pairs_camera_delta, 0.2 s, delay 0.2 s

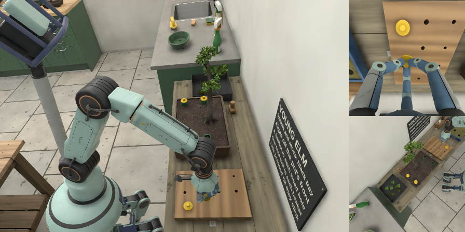R 117 295 852, 13 73 67, 54 -62 57, 8, tips 0 -13 146, 9 5 146, -11 6 146. Base. Camera 911, -12 -73 -68

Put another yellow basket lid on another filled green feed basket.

position x=+2 y=-76 z=+15 rotation rx=+0.1 ry=-0.1 rz=+0.1 grip=-8 thumb thumb_x=+0 thumb_y=+10 thumb_z=-5 index index_x=-13 index_y=-7 index_z=-8 middle middle_x=+14 middle_y=-8 middle_z=-9 | base forward=+0 left=+0 turn_left=+0.0
